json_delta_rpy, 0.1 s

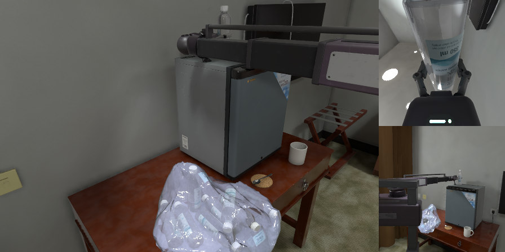R 583 -681 1394, -72 -68 12, 69 -73 1, 51. Camera 501 423 1488, 20 -88 -43, -98 -21 -4

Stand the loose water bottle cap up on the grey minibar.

{"arm": {"position": {"x": 0.3, "y": -0.4, "z": -1.7}, "grip": 0.66}}
